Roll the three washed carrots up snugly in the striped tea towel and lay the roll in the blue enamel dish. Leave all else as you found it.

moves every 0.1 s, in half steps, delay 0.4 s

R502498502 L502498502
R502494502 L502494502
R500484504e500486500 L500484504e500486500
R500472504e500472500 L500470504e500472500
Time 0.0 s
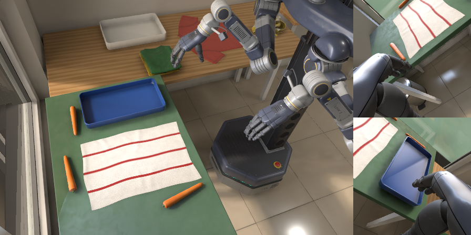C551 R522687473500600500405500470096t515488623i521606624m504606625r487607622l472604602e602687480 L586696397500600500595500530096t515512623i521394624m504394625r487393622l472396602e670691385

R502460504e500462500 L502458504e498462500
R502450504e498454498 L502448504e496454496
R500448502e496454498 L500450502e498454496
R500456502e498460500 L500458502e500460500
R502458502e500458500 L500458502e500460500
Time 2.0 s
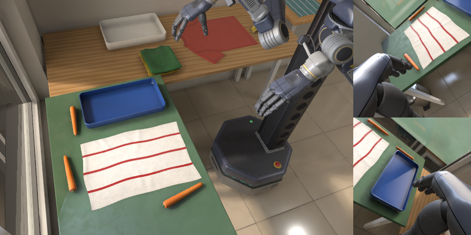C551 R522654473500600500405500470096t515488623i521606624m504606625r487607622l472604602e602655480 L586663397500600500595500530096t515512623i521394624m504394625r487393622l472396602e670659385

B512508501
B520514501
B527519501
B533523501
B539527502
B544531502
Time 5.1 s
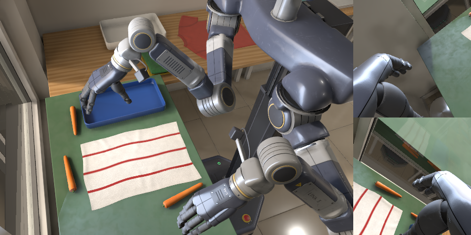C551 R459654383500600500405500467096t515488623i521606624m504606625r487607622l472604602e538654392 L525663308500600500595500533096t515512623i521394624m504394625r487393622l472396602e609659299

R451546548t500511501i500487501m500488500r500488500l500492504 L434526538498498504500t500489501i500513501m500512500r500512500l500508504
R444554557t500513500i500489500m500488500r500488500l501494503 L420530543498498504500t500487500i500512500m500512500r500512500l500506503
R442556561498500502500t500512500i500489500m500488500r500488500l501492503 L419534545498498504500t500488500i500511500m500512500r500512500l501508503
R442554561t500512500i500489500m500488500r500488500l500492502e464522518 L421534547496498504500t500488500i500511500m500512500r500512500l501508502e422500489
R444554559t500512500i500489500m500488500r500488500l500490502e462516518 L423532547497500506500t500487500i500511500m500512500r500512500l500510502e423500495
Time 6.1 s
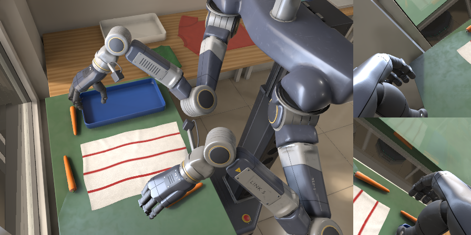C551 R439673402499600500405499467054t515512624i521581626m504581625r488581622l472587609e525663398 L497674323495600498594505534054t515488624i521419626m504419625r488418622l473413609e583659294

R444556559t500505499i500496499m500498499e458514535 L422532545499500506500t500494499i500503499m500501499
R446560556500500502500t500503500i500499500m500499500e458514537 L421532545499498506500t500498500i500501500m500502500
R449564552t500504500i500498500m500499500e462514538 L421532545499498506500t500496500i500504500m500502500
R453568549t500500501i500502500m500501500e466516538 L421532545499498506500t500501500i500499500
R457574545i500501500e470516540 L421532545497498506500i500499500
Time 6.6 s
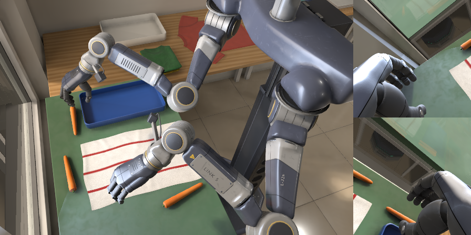C551 R422689418499600499405499468036t515520624i521571626m504571625r488572622l472574609e513667406 L474684335492600496593509536045t515483624i521424626m504423625r488424622l473422609e560661298

R462576540498500502500t500499500e474516539 L421534545t500502500
R472566533 L420536543498498504500
R478550523 L422538541499498506500
R489526511 L426542540499498506500
L428548538499498506500
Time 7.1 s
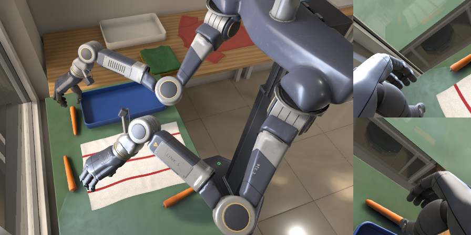C551 R408708432499600500405499468033t515523625i521570625m504571625r488572622l472573609e503671417 L451694347487599494592514537041t515481624i521425625m504424625r488424622l473422609e540662308

R504496500500500502500 L432554536499498506500
R504498500 L437558533499498506500e459500569
L449552528499498506500
L462538518499500506500
L481520508
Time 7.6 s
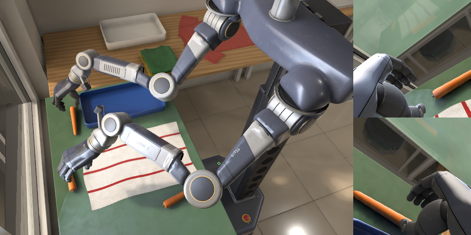C551 R402720437498600499405498468033t515523624i521571625m504571625r488572622l472573609e499673423 L429706359484598492591518538042t515482624i521424625m504424625r488424622l473422609e525663325

hold
R504496500 L504498498
hold
hold
hold
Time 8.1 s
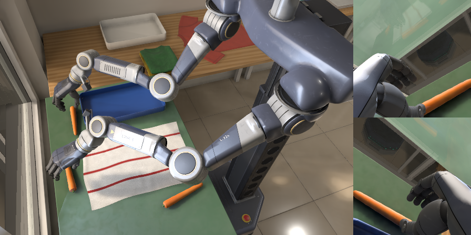C551 R402720437498600499405497468033t515523624i521571625m504571625r488572622l472573609e500674422 L416718366480598491590522538042t515482624i521424625m504424625r488424622l473422609e518664340

hold
L504496500
R504496500
hold
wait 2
R510516503500510502500 L502536498
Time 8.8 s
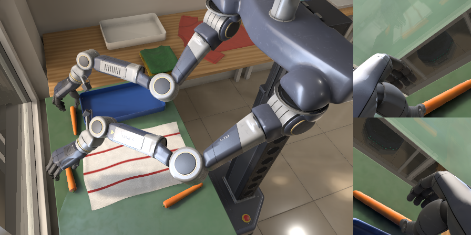C551 R402720437498600499405497468033t515523624i521571625m504571625r488572622l472573609e500674422 L416718366480597491590522538042t515482624i521424625m504424625r488424622l473422609e518664340

R519534504502518502500 L502568496
R516542500502520500500 L502562498
R508542499500516500500 L502540498
R504540500500510500500 L504526500
R504536502e500504504 L504516500
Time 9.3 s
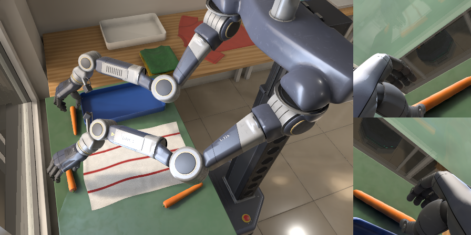C551 R404722437497600499404497473033t515523624i521571625m504571625r488572622l472573609e501675422 L416724365480598491590522539042t515482624i521424625m504424625r488424622l473422609e518665341

R504530502 L502506502
R506530503t499495501
Rt499495500 L502506500500498500500
R502506502t499495500
hold
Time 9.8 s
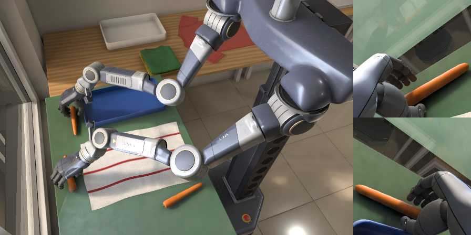C551 R405731437497600500402497483029t516527624i521571625m504571625r488572622l472573609e505679421 L416732365479597491590523538042t515481624i521424625m504424625r488424622l473422609e519669345

Rt499494501
R502504502 Lt501498501i500504500m500504500r500504500l500504500
R502500502t498494501 L502502500t501497500i500502500m500501500
R502496502t499499501i500496500m500497500r500496500l500496500 L502498500t501492499i500504499m500502499r500506500l500506500
R502496502t499510500i500488500m500489500r500488500l500488500 Lt501486498i500507499m500503500r500505500l500505500
Rt500511500i500488500m500489500r500488500l500488500 L502496500t501487498i500507499m500504500
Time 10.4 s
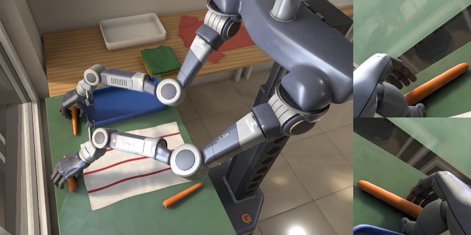C551 R405734437497600500402497483032t516524624i521571625m504571625r488572622l472573609e505679422 L416732365480598491589522539041t515481624i521425625m504424625r488424622l473422609e519669345

Rt500512500i500494500m500489500r500494500l500495500 Lt501490498i500506499m500504500r500503500l500503500
Rt500499500m500495500r500500499l500496500 Lt500493498i500505499m500505499r500504500l500504500
Rt500505498i500496498m500500499r500498499l500496500 Lt500495498i500505499r500504500l500504500
Rt501511496i500493497m500499498 Lt500495499m500503499r500504500
R502498500t501517495i500492498r500499500 Lm500502500r500502499l500502500
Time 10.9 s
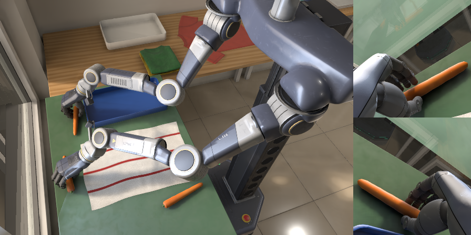C551 R405734437498600500402498483018t515529625i521561626m504562625r487562622l472562609e506679422 L416732365480597491589522539021t516467623i521433624m504430625r488431622l472430609e519669345

R502494500m500498499r500499500 L504494502t500495499i500504500m500502500r500502499l500502500
R502478500t501514496i499491498m500497499r500498499l500499500 L504480502t500494499m500502500l500502500
R502458500i499490497 L502460500t500493498i500505499m500503500r500501500l500502500e494480487
R502436500 L502436498t500492498i500506499l500502500
R504428500 L504428498m500503500l500502500
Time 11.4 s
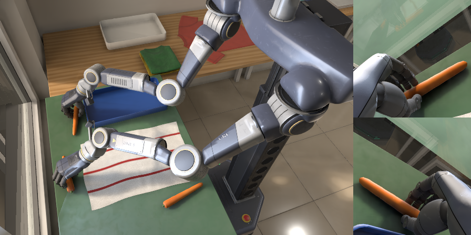C551 R405734437497600500402497482016t515530624i522561626m504562625r487561622l472558609e506679422 L416732365480597491589522539015t516465622i521436624m504434624r488435622l472434609e519669345

R504452500 L504452500t500491498
Li499506498m500504499l500502500
Li499507498
Lt500490497m500504499l500502500
R502498502 Lr500502500
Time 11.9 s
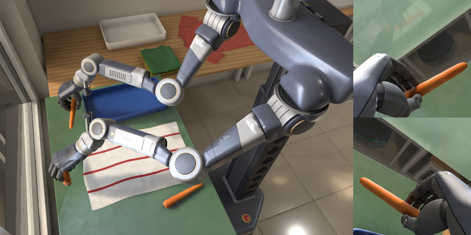C551 R405720437497600500402497482016t516530624i521561626m504561625r487561621l472557609e505676419 L416719365479597491589523539014t516465623i521437625m504435625r487435622l472437609e518664340

Lm500504499
Rt499513496 Li500507498
hold
hold
R527498487500496500500
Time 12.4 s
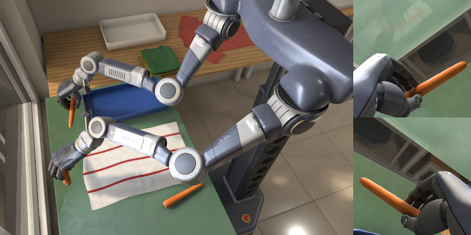C551 R405720437497600500402497482016t516530624i521561626m504561625r487561621l472557609e504676419 L416718365480597491589522539013t516465623i520437625m504436625r487436622l472440609e518664340

R553496474500494500500e543514475
R576498459500494500500e565522469 Lt501489496r500502500
R591498452500494500500e581528473
R597498449500494500500e590530480
R595498449500494500500e591528488
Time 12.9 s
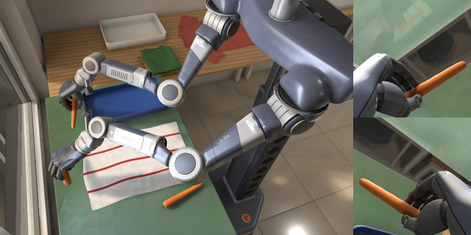C551 R409720435497600500402497481016t515530624i521561626m504561625r487561621l472557609e506676418 L415718365480597491589522539013t516465623i521437625m504436625r487436622l472440609e518664340

R595500451500494498500e590526494
R595500451500494498500e591522502
R597500449500494498500e594520510
R597500449500496498500e592516516
R597500449500496498500e591510520
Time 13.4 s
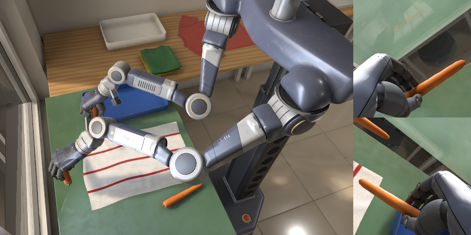C551 R433719422496600500403496475016t515530624i521560626m504561625r487561621l472557609e530684412 L416718365480597491589522539013t517465623i521437625m504437625r487437622l472440609e518664340

R595500449500494498500e589504524
R595500449500494498500e585500527
R595504449500494498500e584494529 Lt499489496
R587514454500494498500e574492532
R576522459e570476516
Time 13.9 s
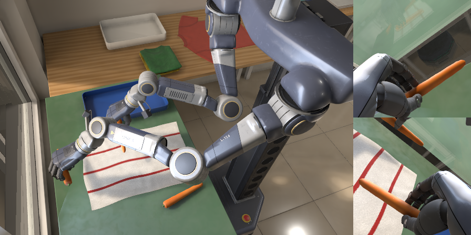C551 R459719408496600499405496470016t515530624i521560626m504561625r487561621l472557609e557690415 L416718365480597491589522539013t517465623i521437625m504437625r487437622l472440609e518664340

R555534472500496498500e564444477
R532548484e542438459
R513548494e519456468
R504538500e503474475
R500522502t500506499i500496499m500499500r500499500e500486484
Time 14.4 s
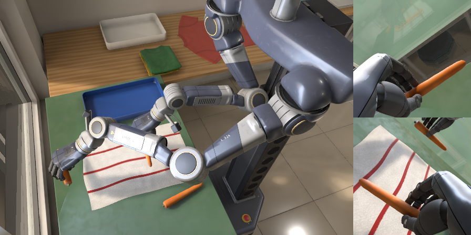C551 R482723395497600499406497466016t515530624i521560626m504561625r487561621l472557609e580687424 L416718365480597491589522539013t516465623i521437625m504436625r487437622l472440609e518664340

R502508502t500499500i500501500m500501500r500501500e497494492
Rt500498500i500502500m500502500r500502500l500502500e498498496
Rt500498500i500503500m500503500r500503500l500504500
Rt500497500i500504500m500504500r500504500l500505500
Rt500497500i500506500m500504500r500505500l500508500
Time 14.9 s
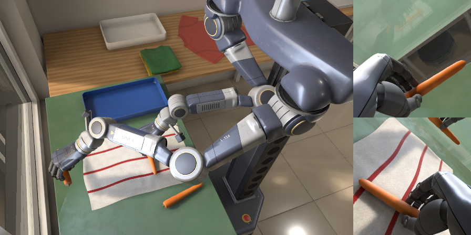C551 R484733394498600499406497465017t515529624i521561626m504562625r487561621l472557609e586677416 L416718365480597491589522539013t516465623i521437625m504436625r487437622l472440609e518664340

Rt500499500l500509500
Rm500502500l500508500
Ri500500499
hold
hold
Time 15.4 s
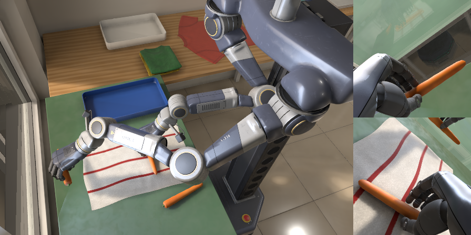C551 R485733394498600499406497465026t515525624i521567626m504567625r487567621l472565609e586676416 L416718365480597491589522539013t516465623i521437625m504436625r487437622l472440609e518664340

hold
R502482502e498482484
R502458502t500499500i500501500m500501500r500501500e500452460 Lt499489496m500505498
R492444517500496502500t500491500i500509500m500509500r500510500l501509500e490458461 L519498506502502500500
R479440545500494500500t500488500i500513500m500512500r500513500l501512500 L544496511502502496500
R467450568500494500500 L568498517501502494500
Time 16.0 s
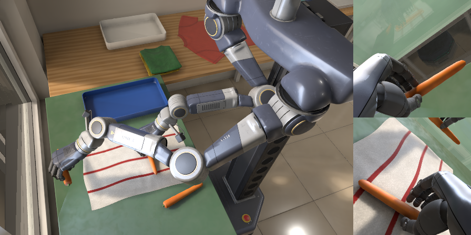C551 R485732394498600499406498465027t515526624i521568625m504568625r487568621l472571609e586676416 L416718365480597491589522539013t516465623i521437625m504436625r487437622l472440609e518664340

R461470579500492500500i500505500 L585500525501504494500e534522458
R459484583500492500500 L593498526501504494500e536522458
R457490585500492500500 L596500528503502494500e536524466
R457494585500492500500 L596500528503502494500e535524472
R459496585500492500500 L595498526501502494500e536522476
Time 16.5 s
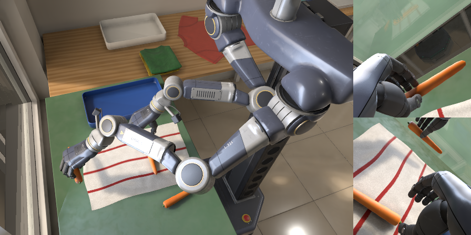C551 R479719405497600499408497461050t515515624i521580625m504579625r487580621l473582609e582672409 L427718368482598493590519538013t516465623i521437625m504437625r487437622l472440609e522667334

R459496585500492500500 L597500525501502492500e534522480
R459496585498494500500 L598500527501504492500e532522484
R462496577498494500500 L596500528503504492500e531522489
R469496564500492500500 L595500526503502492500e529520491
R483496542 L597500525501502494500e529520493
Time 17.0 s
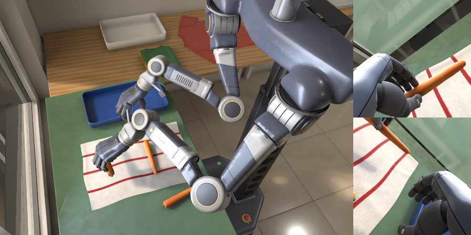C551 R467717428498600499411498454051t515514624i521580625m504580625r487581621l473583609e559685411 L453718375487599495592514536013t516465623i521437625m504437625r487437622l472440609e532673325

R494498519 L597500525501504494500e528520497
R500498502500500502500 L595508526501504492500e526520499
L589524524501502492500e528522501
L566540519501502494500e528520501
R502500502 L535550510e524514497
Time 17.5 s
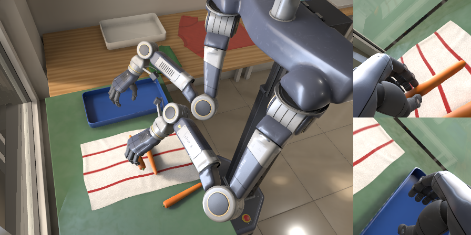C551 R459716444498600499414498448051t515514624i521580625m504580625r487581621l473583609e537691417 L480718382492600498594508533013t516465623i521437625m504437625r487437622l472440609e541679321

L513548505e516510498
L504538502e510506499
L502524500t499495498i500503499m500502499r500501500
Lt500501500i500499500m500499500r500499500
Lt500502500i500498500m500498500r500498500l500498500
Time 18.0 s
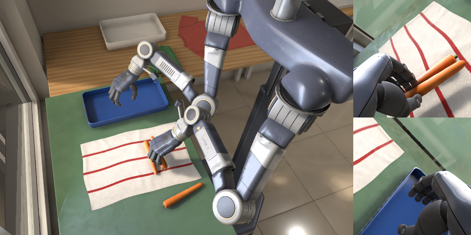C551 R459716444498600499414497448051t515514624i521580625m504580625r487581621l473583609e537691418 L497727386497600499595503532013t516465623i521437625m504437625r487437622l472440609e549685321

Lt500503500i500497500m500497500r500497500l500496500
Lt500503500i500497500m500497500r500496500l500496500
Ll500497500
Lt500503500i500499500r500496500l500496500
Lr500498500l500495500
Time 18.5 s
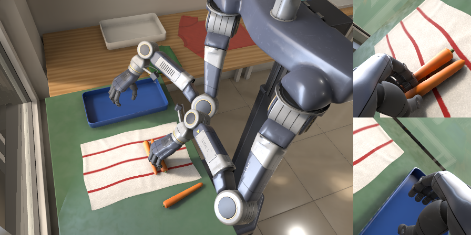C551 R459716444498600499414497448051t515514624i521580625m504580625r487581621l473583609e537691418 L497731386497600499595503532016t516467623i521435625m503435625r487436622l472439609e550686321

hold
hold
L502482502
L502458502
L502460502t500501501l500499500e503508506
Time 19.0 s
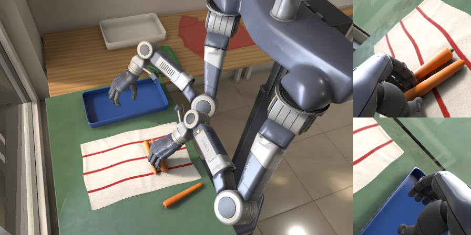C551 R459716444498600499414497448051t515514624i521580625m504580625r487581621l473583609e537691418 L497732386497600499595503532023t516471623i521433625m503433625r487431622l472432609e550686321

L502480500t500502501e528530517
Lt499502501i500499500e549546529
Le554546536
Lt500501500e553544540
Lt500501500e553540544
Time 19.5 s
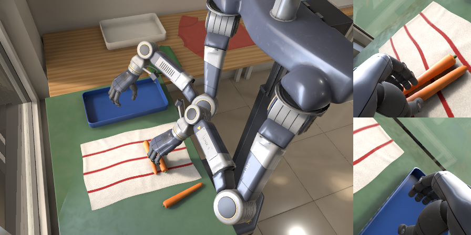C551 R459716444498600499414497448051t515514624i521580625m504580625r487581621l473583609e537691418 L497725386497600499595503532024t516472624i521433625m503433625r487431622l472431609e550686322

L500500502r500501499e552536549
L500500502500500500500e550532551
Le548530555
L502496498500502500500t500505500i500495500m501495500r500495500l501495500e546522549
L505486489500514500500t500508500i500493500m501492500r500492500l501492500e531506511
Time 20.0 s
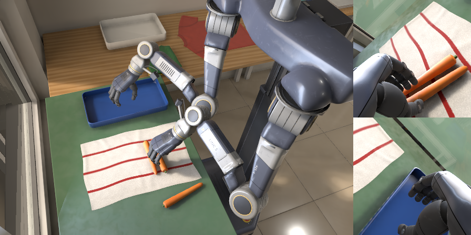C551 R459716444498600499414497448051t515514624i521580625m504580625r487581621l473583609e537691418 L497725386497600499595503532026t515474624i521432625m503433625r487431622l472430609e564698332

L510476481500528502500
L513476472500534502500m500496500l500496500
L517482468500534500500
L518486466500534498500
L518490466500534500500
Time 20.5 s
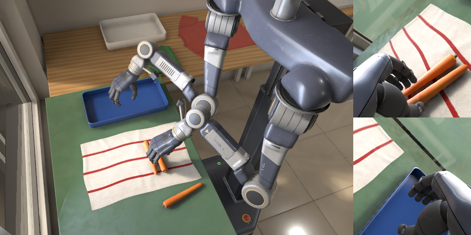C551 R459716444498600499414497448051t515514624i521580625m504580625r487581621l473583609e537691418 L497723385498600500597502524037t515479624i521427625m504427625r487426621l473424609e576704343

L516494466500534500500
L516496466500534500500
L518498466500534500500
L518500466502532500500
L516500466502532500500
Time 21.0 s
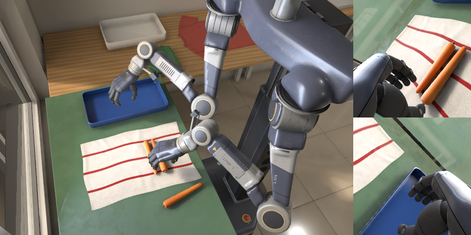C551 R459716444498600499414497448051t515514624i521580625m504580625r487581621l473583609e537691418 L501719376497600500600503491042t515482624i521425625m504424625r487424621l473422609e581695322

L516500466500534498500
L516500466500534498500
L516500466500534500500
L518500466500534500500
L518500466500534500500
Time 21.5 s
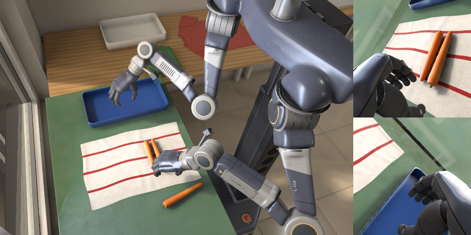C551 R459716444498600499414497448051t515514624i521580625m504580625r487581621l473583609e537691418 L506719366497600501592503460042t515482624i521425625m504424625r487424621l473422609e590679305

L516500466500534500500
L516500466500534500500
L516500466502534500500
L515500470502532500500
L510498483500520500500
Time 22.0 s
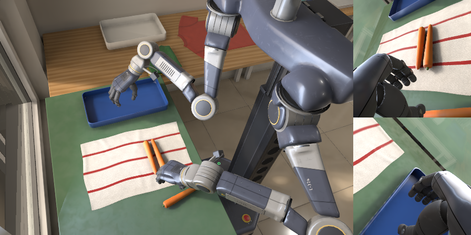C551 R459716444498600499414497448051t515514624i521580625m504580625r487581621l473583609e537691418 L510719355498600501574502432042t515482624i521425625m504424625r487424621l473422609e593659295

hold
hold
hold
hold
hold
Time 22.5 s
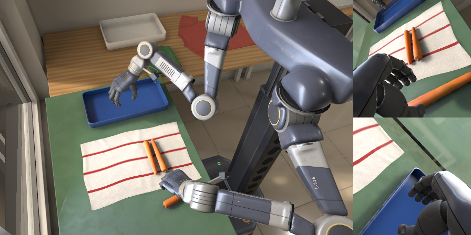C551 R459716444498600499414497448051t515514624i521580625m504580625r487581621l473583609e537691418 L513719347499600503555503416042t515482624i521425625m504424625r487424621l473422609e595655293

R500502502 L501500506
R498502502
hold
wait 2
L500534502500504500500
L500568504498506500500
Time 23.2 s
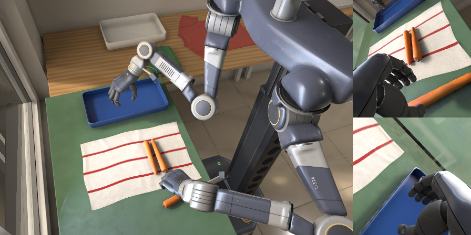C551 R459716444498600499414497448051t515514624i521580625m504580625r487581621l473583609e537691418 L513719348499600503555503416042t515482624i521425625m504424625r487424621l473422609e595655293

L500566504
L500546502500502502500e495520507
L502522502e496508502
Le498502500
hold
Lt500495500i500503500m500504500r500504500l500504500
